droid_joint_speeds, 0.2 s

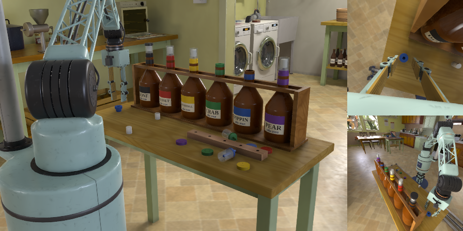R joints -45 61 62 0 57 35, 736 716 84, 0 -1 -100, 18 -98 1, 53. Torso joints 148. Camera -403 -779 586, 68 66 -32, 69 -73 -3

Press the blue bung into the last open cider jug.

[-0.02, 0.06, 0.00, -0.01, -0.07, 0.00, 0.70, 0.000]
